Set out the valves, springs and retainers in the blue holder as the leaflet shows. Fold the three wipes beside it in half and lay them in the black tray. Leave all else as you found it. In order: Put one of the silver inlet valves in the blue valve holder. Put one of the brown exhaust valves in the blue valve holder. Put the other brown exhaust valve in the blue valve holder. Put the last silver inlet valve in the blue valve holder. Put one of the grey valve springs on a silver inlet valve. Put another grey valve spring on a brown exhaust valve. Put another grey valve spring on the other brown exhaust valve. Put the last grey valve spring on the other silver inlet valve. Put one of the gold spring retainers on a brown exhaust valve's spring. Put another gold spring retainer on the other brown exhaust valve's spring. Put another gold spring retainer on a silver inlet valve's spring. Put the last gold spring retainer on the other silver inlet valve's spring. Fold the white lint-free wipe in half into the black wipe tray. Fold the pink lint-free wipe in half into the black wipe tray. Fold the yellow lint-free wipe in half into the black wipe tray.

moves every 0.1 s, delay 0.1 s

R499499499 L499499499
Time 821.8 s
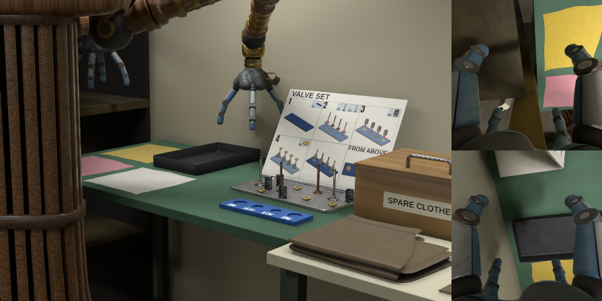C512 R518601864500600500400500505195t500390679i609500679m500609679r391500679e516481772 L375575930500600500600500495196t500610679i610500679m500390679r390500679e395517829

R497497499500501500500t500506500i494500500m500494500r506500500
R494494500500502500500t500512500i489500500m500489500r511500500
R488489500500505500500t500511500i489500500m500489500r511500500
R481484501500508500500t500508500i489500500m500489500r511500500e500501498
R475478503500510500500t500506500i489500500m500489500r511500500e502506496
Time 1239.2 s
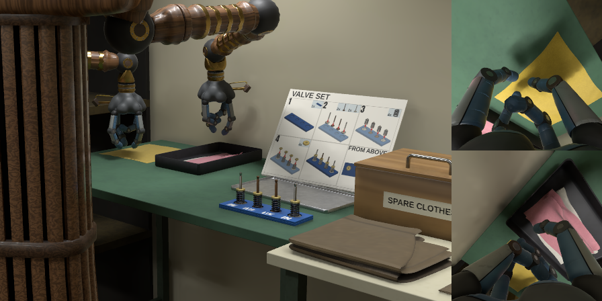C512 R486613893503599511434510426000t500535615i532500679m500493640r483500679e518512791 L409625886500600500426500567030t500517679i537500679m500468679r526500614e313543845

R470500518495500501500t500499506m500494490 L499501498e506498501
R471502517495500501500t500500507
R473503516497500501500 L500500499
R474504515498500500500
R476505515t500499507e471511522 L499500498
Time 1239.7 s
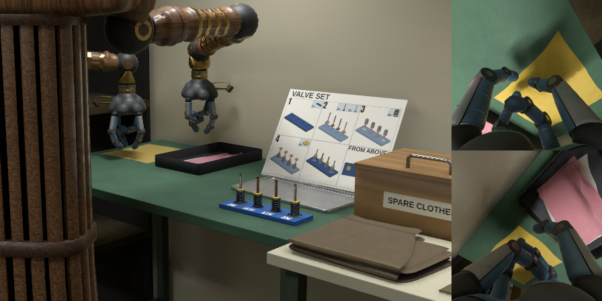C512 R471615903500600501433501425000t500535615i532500679m500493639r483500679e504517806 L409625886500600500426500567030t500517679i537500679m500468679r526500614e313542845

R477505515t500498505m500494491e471509521 L499500498
R478507514t500498504e473510518 L499501499
R478508514
R478509514t500499506 L499500498
R479509514m500494490 L500500498
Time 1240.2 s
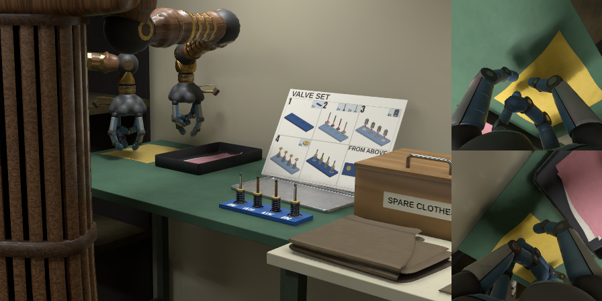C512 R457620913500600500434500425000t500535614i532500679m500493640r483500679e487523817 L409626886500600500426500567030t500517679i537500679m500468679r526500614e313542845

R479509514t500499507 L499501499
R478509514t500499507
R479508514501500500500 L499500499
R480508513e464512514
R484506510t500499505m500494490 L500500498
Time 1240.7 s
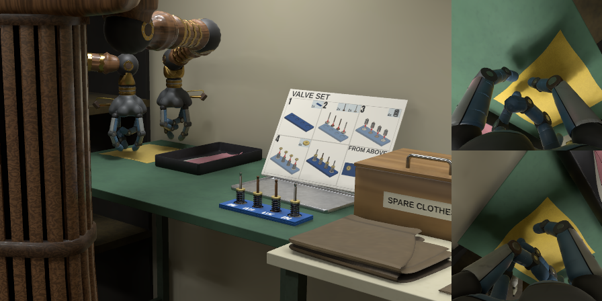C512 R447625921500600499434499425000t500535615i532500679m500493640r483500679e475528823 L409627886500600500426500567030t500517679i537500679m500468679r526500614e313543845

R489503506t500499504 L500500498
R495501502
Rt500499505
Rt500499506
R499498498t500499507
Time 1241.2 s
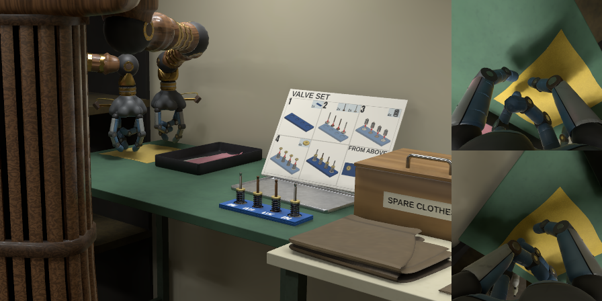C512 R443627925500600500433500425000t500535614i532500679m500493640r483500679e468530826 L409627886500600500426500567030t500517679i537500679m500468679r526500614e313543845

hold
Rt500499507
Lt500508499m500497499
Rt500499505
Lt500508499
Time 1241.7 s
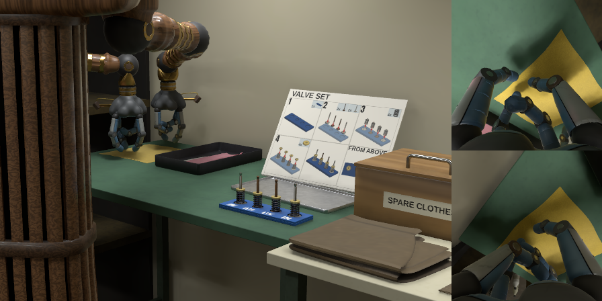C512 R442627925500600500434500425000t500535615i532500679m500493640r483500679e468530826 L409627886500600500426500567032t500519679i537500679m500467679r526500614e313543845

Lt500510500
Lt500510501
Rt500499506
Rt500499507
hold
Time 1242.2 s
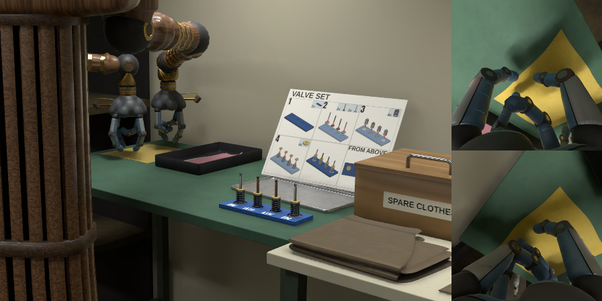C512 R442627925500600500434500425000t500535615i532500679m500493639r483500679e468530826 L409627886500600500426500567050t500534679i537500679m500465678r526500614e313543845

hold
hold
Rt500499505i503500500r494500501
Rr494500500
Rr494500500
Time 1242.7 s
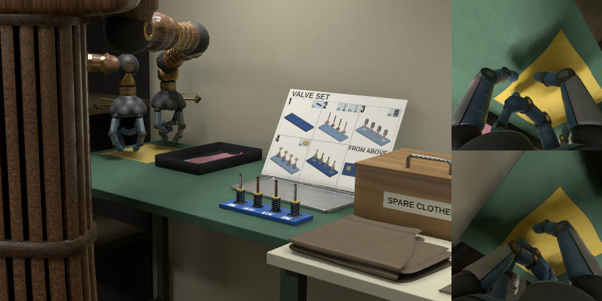C512 R442627925500600500434500425000t500535615i532500679m500493640r482500679e468530826 L409627886500600500426500567050t500535679i537500679m500465678r526500614e313543845

Rr494500500
Rt500499506r494500500
Rt500499507r494500500
Rr494500500
Rr494500500
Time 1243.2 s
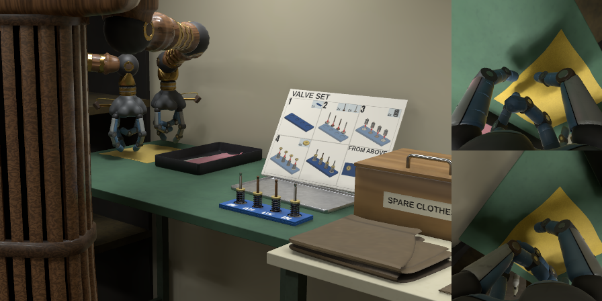C512 R442627925500600500434500425000t500535615i535500679m500493639r472500679e468530826 L409627886500600500426500567050t500535679i537500679m500465678r526500614e313543845

Rr494500500
Rt500499505
Rm500494490
hold
hold
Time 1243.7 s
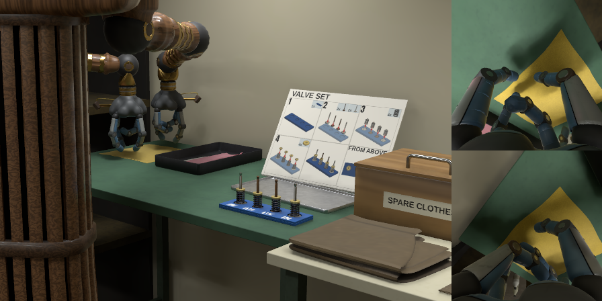C512 R442627925500600500434500425000t500535615i535500679m500493640r465500679e468530826 L409627886500600500426500567050t500535679i537500679m500465678r526500614e313543845

Rt500499506
Rt500499507
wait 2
R500502498 L499502499
R500505498t500499505 L498506499
R500507499t500498504 L498508500
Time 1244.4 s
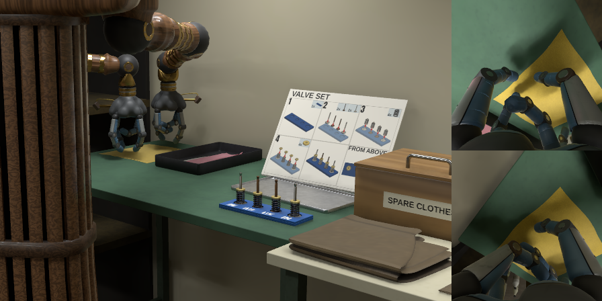C512 R443629925500600500434500425000t500535615i535500679m500494640r465500679e468531826 L409629886500600500426500567050t500535679i537500679m500465678r526500614e313544845

R500507499t500498505 L499508500
R500506498 L499507499
R500505498t500499506 L499506498500500500500
R500503498t500500507m500494491 L500504499
R499502498 L500502499
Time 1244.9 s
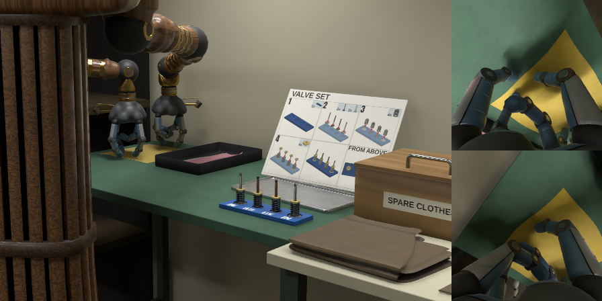C512 R443632925500600500433500425000t500535615i535500679m500493639r465500679e467534826 L409633886500600500426500567050t500535679i537500679m500465678r526500614e314546844

R499501499 L499501499
R499501499t500499507 L499501499
R499501498t500498504 L499501499
hold
R500499498
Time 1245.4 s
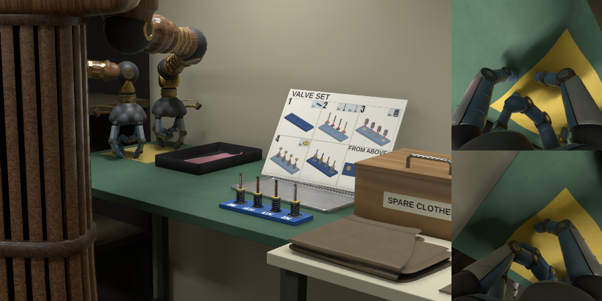C512 R443634925500600500434500425000t500535615i535500679m500493639r465500679e466535826 L409634886500600500426500567050t500534679i537500679m500465678r526500614e314547844

Rt500499505m500494491
Rt500500506
Rt500500507
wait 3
R499498497t500499505
Rt500499504
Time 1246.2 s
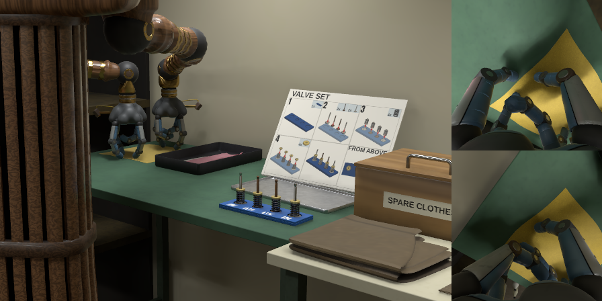C512 R443634925500600500434500425000t500535615i535500679m500493639r465500679e466535826 L409634886500600500426500567050t500535679i537500679m500465678r526500614e314547844

hold
Rt500499505
Rt500499506
Rt500500507
hold
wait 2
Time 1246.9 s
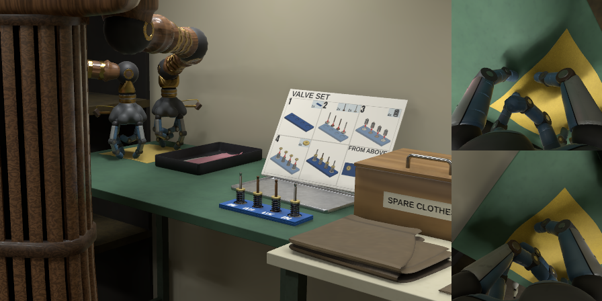C512 R443634925500600500434500425000t500535615i535500679m500493639r465500679e467534826 L409634886500600500426500567050t500535679i537500679m500465678r526500614e314547844

Rt500499505
Rt500498504 Lt500495500m500505501
hold
Rt500499505
Rt500500506 L499500499
Rt500500507
hold
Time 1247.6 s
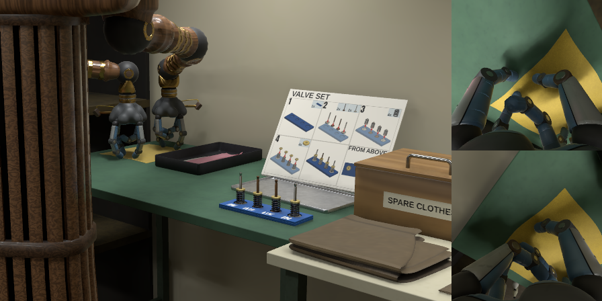C512 R443634925500600500433500425000t500535615i535500679m500493639r465500679e467535826 L409634886500600500426500567041t500530679i537500679m500469680r526500614e314547844

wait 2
Rt500499505
Rt500499504
hold
Rt500499505
Rt500499506
Ri495500500r505500500
Rt500500507
hold
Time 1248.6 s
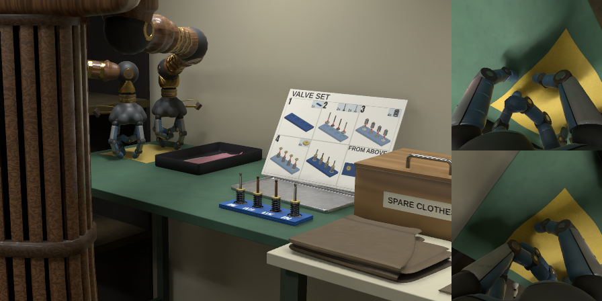C512 R443634925500600500434500425000t500535615i533500679m500492639r467500679e467535826 L409634886500600500426500567041t500530679i537500679m500469680r526500614e314547844

hold
Rt500499505
Rt500498504
hold
Rt500499505
Rt500500506
Rt500500507
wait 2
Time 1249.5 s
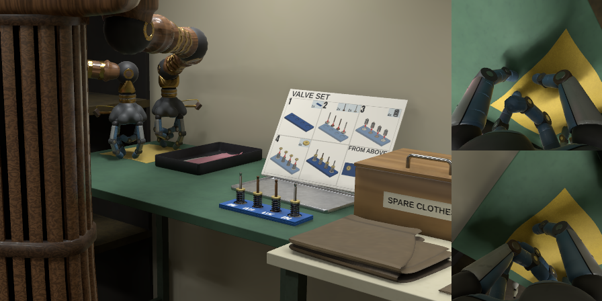C512 R443634925500600500434500425000t500535615i530500679m500493639r470500679e467535826 L409634886500600500426500567041t500530679i537500679m500469680r526500614e314547844

Lt500495500m500506499
Rt500499505
Rt500499504
hold
Rt500499505
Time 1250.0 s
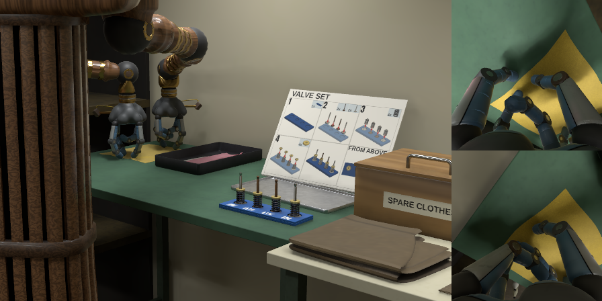C512 R443634925500600500434500425000t500535615i530500679m500493639r470500679e467535826 L409634886500600500425500567032t500525679i537500679m500474679r526500614e314547844

Rt500499506
hold
Rt500500507
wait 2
Rt500499505
Rt500498504
Ri495500500r505500500
Rt500499505
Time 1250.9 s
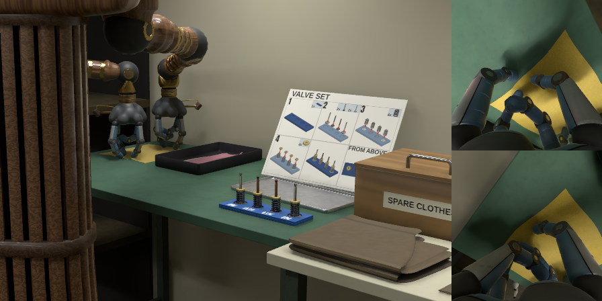C512 R443634925500600500434500425000t500535614i530500679m500493639r470500679e467534826 L409634886500600500425499567032t500526679i537500679m500475679r526500614e314547844

Rt500500506
Rt500500507
hold
hold
hold
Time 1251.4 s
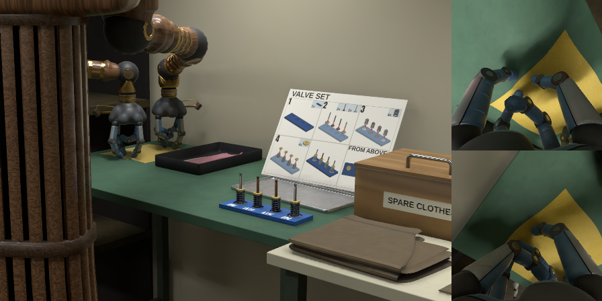C512 R443634925500600500434500425000t500535615i525500679m500493639r475500679e467535826 L409634886500600500425499567032t500526679i537500679m500475679r526500614e314547844

Rt500499505
Rt500499504
hold
Rt500499505
Rt500499506
hold
Rt500500507
L500499498
L500498499
Rt500499505 L499497499
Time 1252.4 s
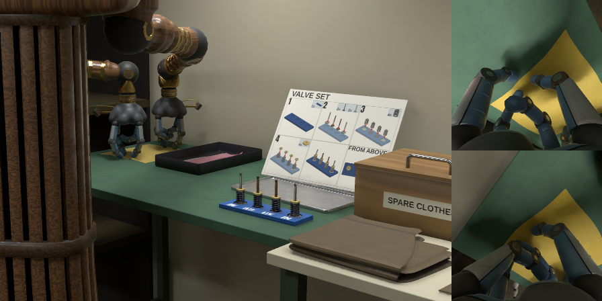C512 R443634925500600500433500425000t500535615i525500679m500493639r475500679e467535826 L409634886500600500426500567031t500525679i537500679m500475679r526500614e314547844

Rt500498504 L499496499
hold
Rt500499505
Rt500500506
Rt500500507
Lt500510500m500494500
hold
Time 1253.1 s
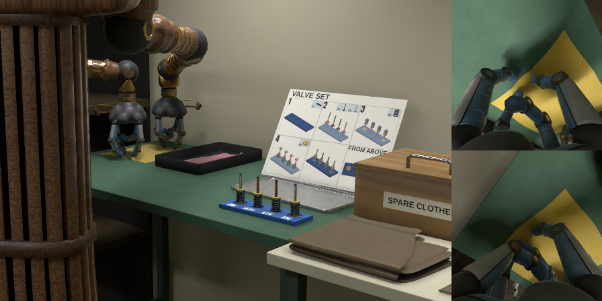C512 R443634925500600500434500425000t500535615i525500679m500493639r475500679e467534826 L409633886500600500426500567031t500525679i537500679m500475679r526500614e314546844

Lm500494500
Rt500499505 Lm500494501
Rt500499504
hold
Rt500499505
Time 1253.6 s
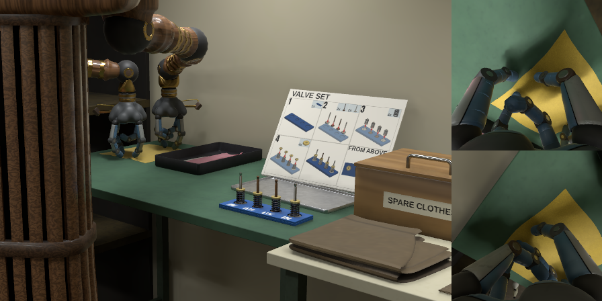C512 R443634925500600500434500425000t500535615i525500679m500493639r475500679e467534826 L409633886500600500426500567049t500535679i537500679m500466679r526500614e314547844

Rt500499506
Rt500500507
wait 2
Rt500499507i506500500r494500500
Rt500499505
Rt500498504i506500500r494500500
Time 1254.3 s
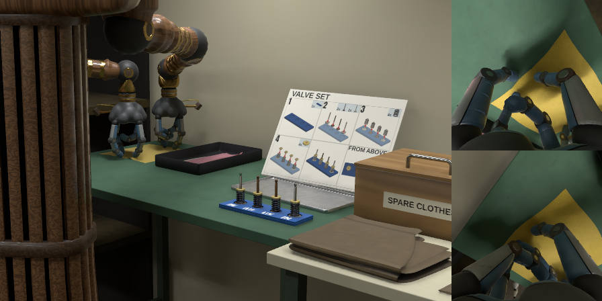C512 R443634925500600500434500425000t500535615i526500679m500493639r474500679e467534826 L409633886500600500426500567050t500535679i537500679m500465679r526500614e314547844

Ri506500500r494500500
Rt500499505
Rt500500506
Rt500500507
hold
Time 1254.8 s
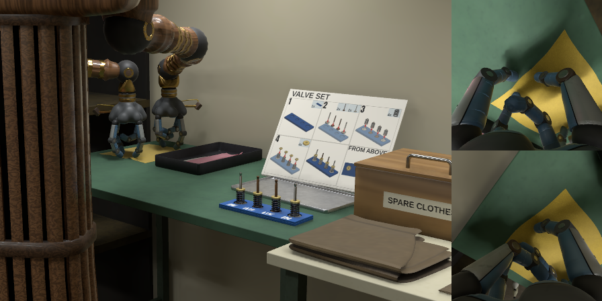C512 R443634925500600500434500425000t500535615i534500679m500493639r466500679e467534826 L409633886500600500426500567050t500535679i537500679m500465679r526500614e314547844

hold
L499500499
Rt500499505 L499501499
R499499498t500499504 L499501499
R499500498 L499501499
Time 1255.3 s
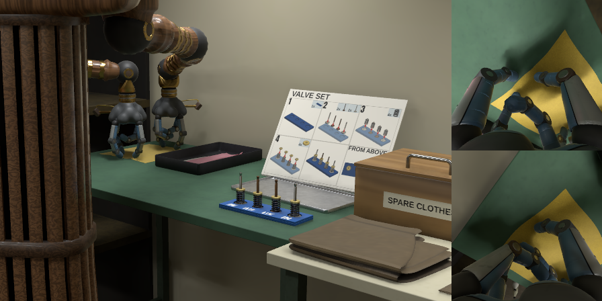C512 R443634925500600500434500425000t500535615i535500679m500493639r465500679e467534826 L409633886500600500426500567050t500535679i537500679m500465679r526500614e314547844

Rt500499505 L499501499
Rt500499506
Lm501500500
Rt500500507
L499500499
hold
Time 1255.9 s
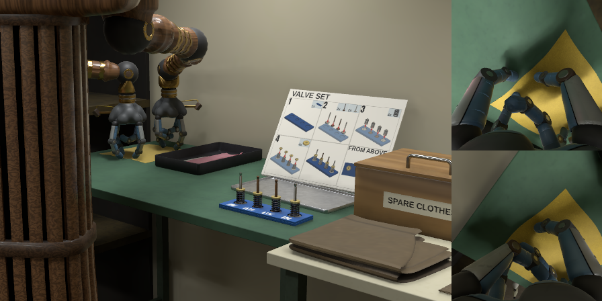C512 R443634925500600500434500425000t500535615i534500679m500493639r465500679e466535826 L409634886500600500426500567050t500535679i537500679m500466679r526500614e314547844

Rt500499505
Rt500498504 Lm501499499
hold
Rt500499505
Rt500500506 L500500499t500499499
Rt500500507 Lt500497499m499503501
Lt500494499
Lt500498501i500500501
Lm499503500
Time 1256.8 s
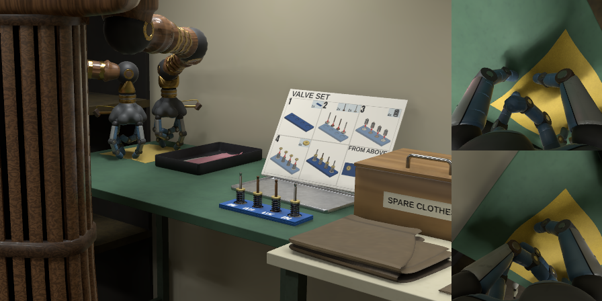C512 R443634925500600500434500425000t500535615i534500679m500493639r465500679e466535826 L409634886500600500426500567044t500530678i538500679m500467679r526500614e314547844

Rt500499505 Lt500502501m499503500
Rt500499504 Li499500499
Lm500501500
Rt500499505 Lm500499500
Rt500499506 Lm500498499
Rt500499507 Lm500497499
Rt500500507 Li501500501
Lm500500501
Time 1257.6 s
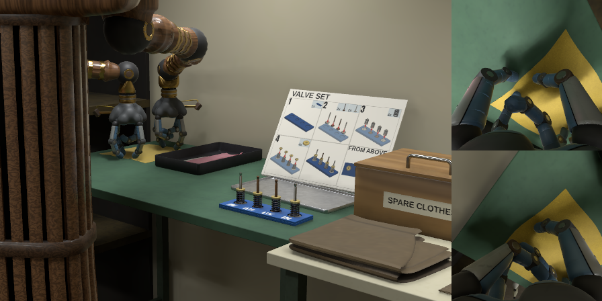C512 R443634925500600500434500425000t500535615i534500679m500493639r465500679e466535826 L409634886500600500426500567044t500530678i536500678m500467678r526500614e314547844

hold
Rt500499505i498500500r502500500
Rt500498504 Li501500500m500501500
Lm500502500
R499499499t500499505
Rt500500506 Lm500503499
